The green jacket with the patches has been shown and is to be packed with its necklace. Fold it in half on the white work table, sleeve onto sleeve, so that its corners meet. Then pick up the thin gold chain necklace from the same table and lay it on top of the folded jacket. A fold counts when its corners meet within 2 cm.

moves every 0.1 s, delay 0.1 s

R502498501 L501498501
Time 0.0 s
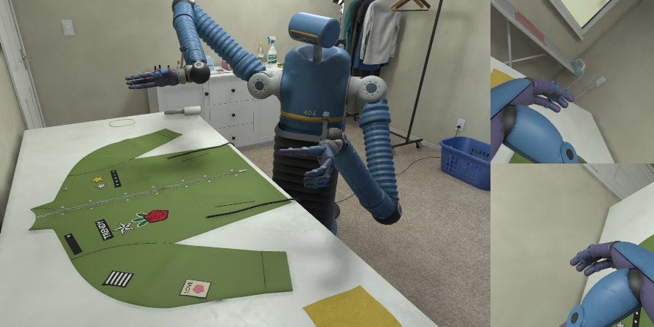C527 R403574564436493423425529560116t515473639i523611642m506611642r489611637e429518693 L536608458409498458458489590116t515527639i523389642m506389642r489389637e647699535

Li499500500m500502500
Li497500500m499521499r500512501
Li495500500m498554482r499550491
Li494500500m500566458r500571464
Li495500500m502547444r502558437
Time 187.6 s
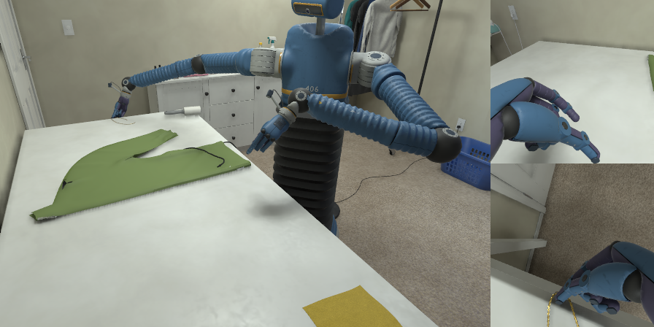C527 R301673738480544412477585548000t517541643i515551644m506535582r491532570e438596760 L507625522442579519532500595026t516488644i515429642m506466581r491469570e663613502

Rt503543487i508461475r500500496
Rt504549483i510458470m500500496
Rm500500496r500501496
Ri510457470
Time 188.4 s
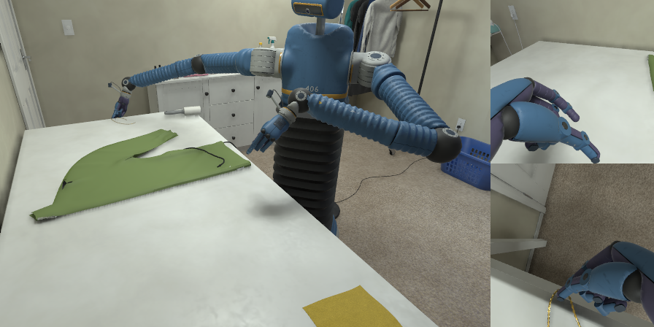C527 R301673738480544412477585548000t517545642i514553643m506536577r491534562e438596760 L507625522442579519532500595026t516488644i515429642m506466581r491469570e663613502

R501492500r500501497
R502485499m500500496r500501498
R502478499501500501500r500501498
R503472498505500503500m500500496r500501499
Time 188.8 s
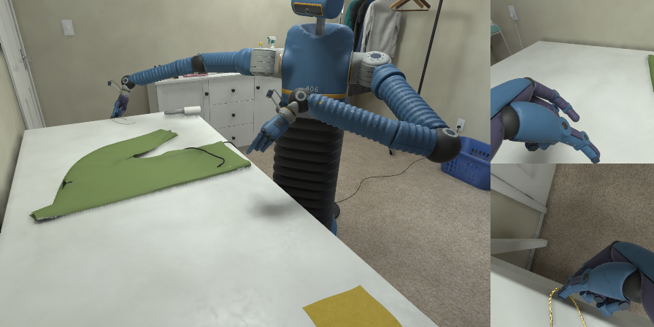C527 R301670737480544412476585548000t517546642i514553643m506536576r491535558e438594760 L507625522442579519532500595026t516488644i515429642m506466581r491469570e663613502

R504467495510499507500e509469512 Le496501500
R505465492513498509500m500500496e512462513
R506464490514497510500e512461511
R507464488514497510500m500500496e510459508
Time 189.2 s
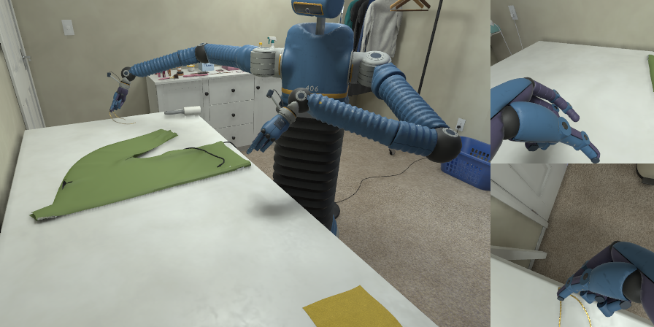C527 R302657735477555420468573560000t517546642i514553643m506536575r491536557e443581766 L508625522442579519532500595026t516488644i515429642m506466581r491469570e663613502

R508464485514498510500e509456505
R508463483514498510500m500500496
R510465480514498510500
R511466478514498510500m500500496
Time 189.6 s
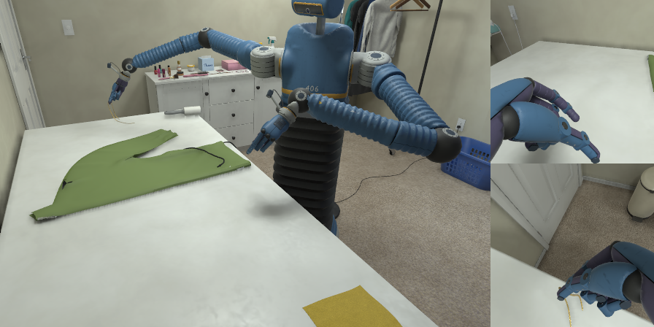C527 R305644729470567432456554572000t517546642i514554643m506536573r491536557e448561769 L507625521442579519532500595026t516488644i515429642m506466581r491469570e663613502

R512466474514497510500
R513467472514497510500m500500496
R514469469514497510500e502461486
R514472466513498509500m500500496e502474490
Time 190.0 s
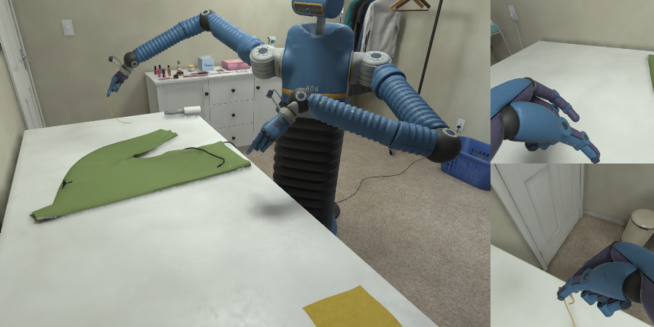C527 R309631719462575446447530579000t517546642i514554643m506536571r491536557e450537765 L507625521442579519532500595026t516488644i515429642m506466581r491469570e663613502

R514474466513498509500e501485494
R514478468511498508500m500500496e500491496
R512482472509498507500
R510487478507499505500m500501496
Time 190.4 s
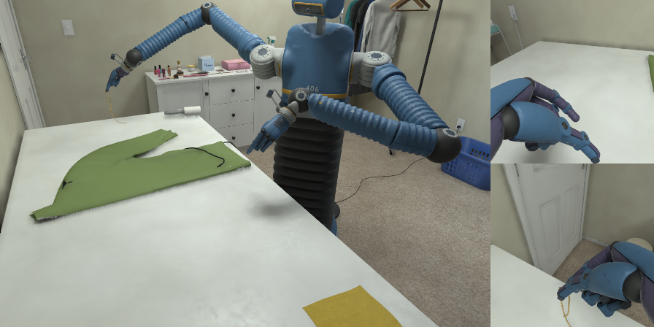C527 R315621706454579459442509581000t517546642i514554643m506536569r491536557e452528762 L507625522442579519532500595026t516488644i515429642m506466581r491469570e663613502

R507489483505499504500
R505493490503499503500
R503496496
hold
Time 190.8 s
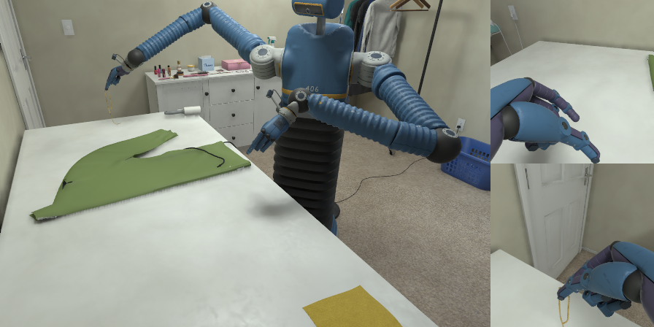C527 R317618700450579464441500581000t517547642i514554644m506536568r491536557e452527761 L507625521442579519532500595026t516488644i515429642m506466581r491469570e663613502

R502498500500500500500
hold
hold
hold
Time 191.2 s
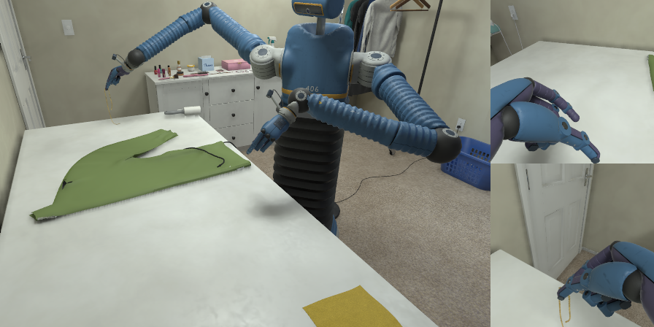C527 R317618699450579464441500581000t517547642i514554644m506536567r491536557e452527761 L507625522442579519532500595026t516488644i515429642m506466581r491469570e663613502

hold
hold
hold
hold
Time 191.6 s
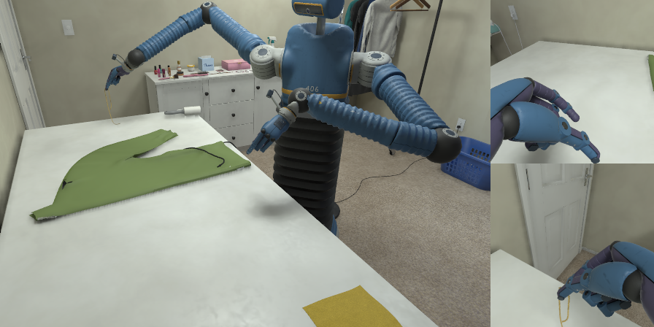C527 R317618699450579464441500581000t517547642i514554644m506536567r491536557e452527761 L507625522442579519532500595026t516488644i515429642m506466581r491469570e663613502

hold
hold
hold
hold
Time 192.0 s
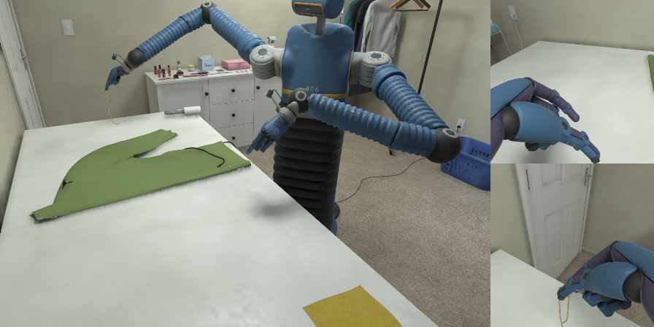C527 R317618699450579464441500581000t517547642i514554644m506536567r491536557e452527761 L507625522442579519532500595026t516488644i515429642m506466581r491469570e663613502

hold
hold
hold
hold
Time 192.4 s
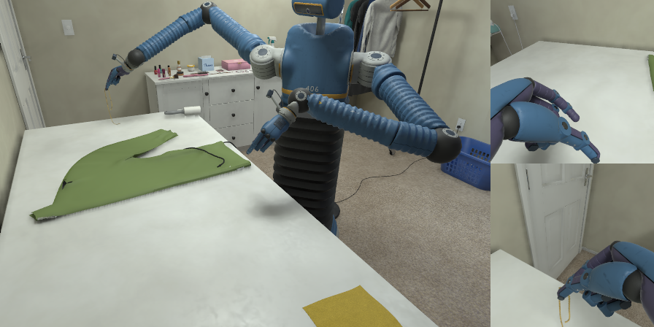C527 R317618699450579464441500581000t517547642i514554644m506536567r491536557e452527761 L507625522442579519532500595026t516488644i515429642m506466581r491469570e663613502

hold
hold
hold
hold
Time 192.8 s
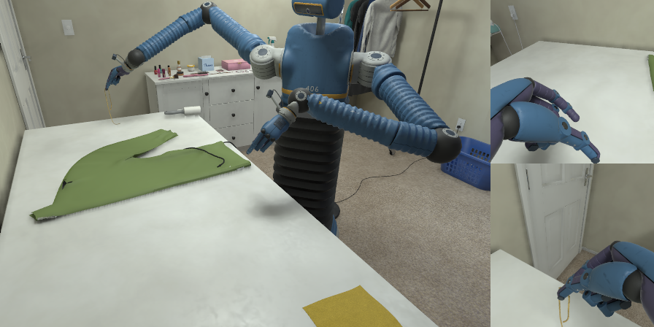C527 R317618699450579464441500581000t517547642i514554644m506536567r491536557e452527761 L507625522442579519532500595026t516488644i515429642m506466581r491469570e663613502

hold
hold
hold
hold
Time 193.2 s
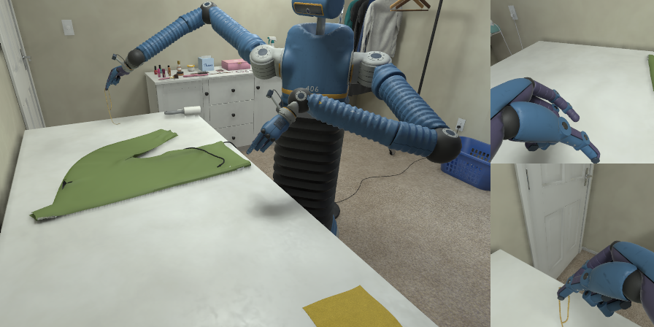C527 R317618699450579464441500581000t517547642i514554644m506536567r491536557e452527761 L507625522442579519532500595026t516488644i515429642m506466581r491469570e663613502

hold
hold
hold
hold
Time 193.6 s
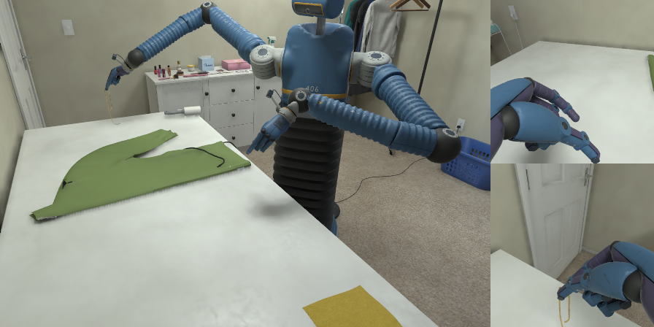C527 R317618699450579464441500581000t517547642i514554644m506536567r491536557e452527761 L507625522442579519532500595026t516488644i515429642m506466581r491469570e663613502

hold
hold
hold
hold
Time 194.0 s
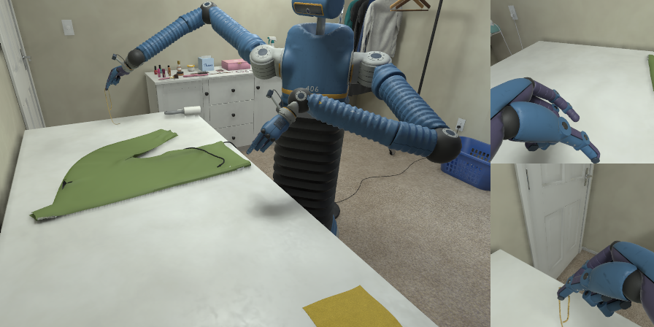C527 R317618699450579464441500581000t517547642i514554644m506536567r491536557e452527761 L507625522442579519532500595026t516488644i515429642m506466581r491469570e663613502

hold
R501496500
R502491495
R503485487
R506479478500499500500
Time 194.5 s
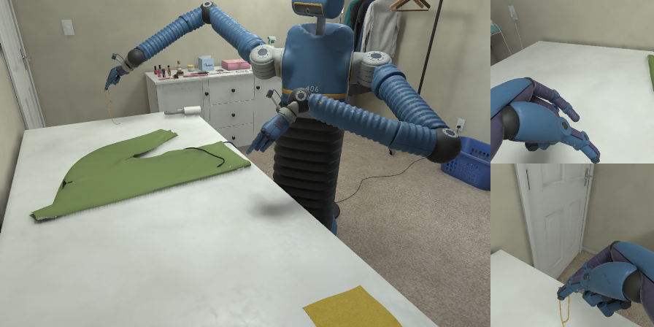C527 R317617698450579463441500581000t517547642i514554644m506536567r491536557e452527761 L507625522442579519532500595026t516488644i515429642m506466581r491469570e663613502

R507475471500498500500
R509473465500498500500
R510475460500498501500
R512478458499498501500
